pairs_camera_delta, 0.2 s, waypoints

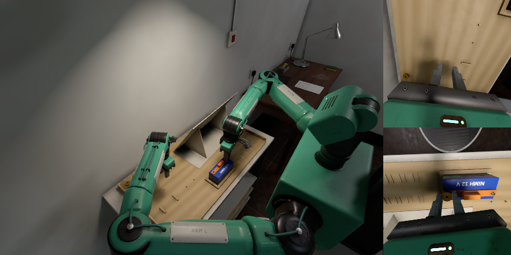R 182 147 1018, 0 76 65, -55 55 -64, 24. L -126 210 918, 1 75 66, 75 43 -50, 25. Camera 882, -1 -76 -65

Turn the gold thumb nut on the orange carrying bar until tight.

R: position x=+1 y=+1 z=+0 rotation rx=-0.1 ry=+21.9 rz=+18.2 grip=-10 | L: position x=+0 y=+0 z=+0 rotation rx=-0.1 ry=+0.0 rz=+0.0
